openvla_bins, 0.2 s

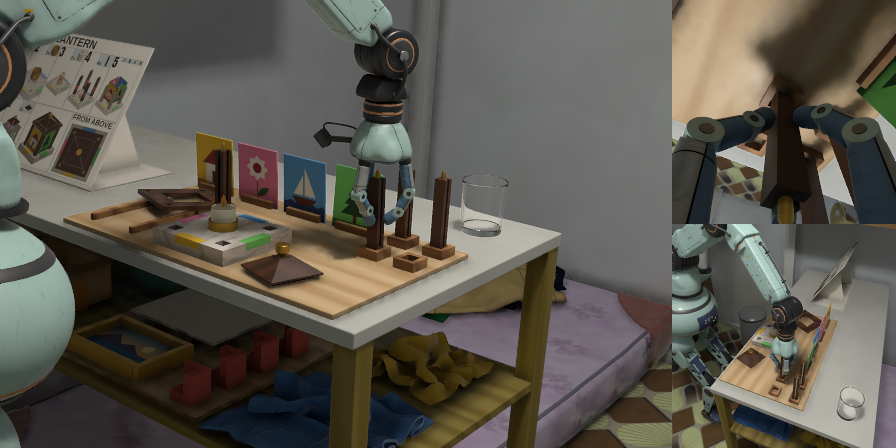R 63 -15 1500, -4 95 30, 63 -21 75, 19, tips 0 -17 146, 16 9 147, -15 9 146. Base. Camera 1298, 4 -95 -30

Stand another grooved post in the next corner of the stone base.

127 116 124 128 128 128 5 128 130 127 126 127 127 131 127 127 128 128 128
